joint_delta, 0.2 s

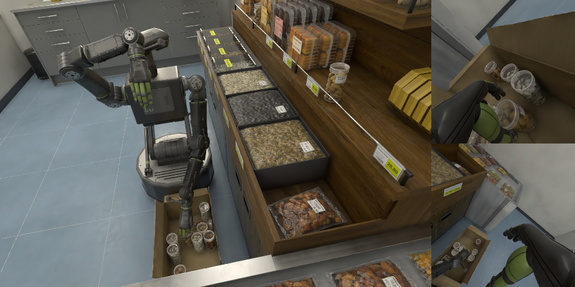R joints 145 15 -87 90 -72 98 -103, 360 13 919, 0 0 -100, 100 0 0, 96, tips 15 -12 123, 21 106 124, 4 106 125, -13 107 122, -28 104 102. L joints 29 -3 -49 33 -9 -22 44, 511 23 135, 5 0 -100, -96 27 -4, 74, tips 15 -3 124, 24 -91 126, 6 -91 126, -10 -40 66, -21 -39 59. Torso joints 14. Camera 1291 162 1419, -75 8 -66, 17 98 -8

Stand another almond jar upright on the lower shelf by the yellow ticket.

L503497497489498507506500t500500500i500500500m500500500r500500500l500500500
